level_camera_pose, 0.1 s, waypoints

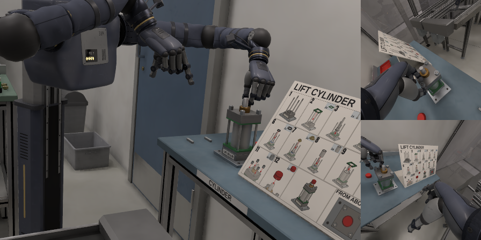R -7 173 1055, 14 97 22, 85 0 -53, 72, tips 15 -12 123, 15 106 124, 6 44 74, -10 40 66, -21 39 60. L 229 259 1220, -21 98 -5, -21 0 98, 9, tips 15 -30 124, 15 -64 126, 6 -43 74, -10 -40 66, -21 -39 60. Base. Camera 427, 2 26 97, 100 -9 0
R498543514514597522585500447072t500500500i500500500m500500500r500500500l500500500 L557565555479598495479500598009t500500500i500500500m500500500r500500500l500500500 B500500500

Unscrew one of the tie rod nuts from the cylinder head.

R498543514514596522585500447071i501500500m500500501l500500501 L557565555479598495478500598001t500495500i501506500r500500499l499499499
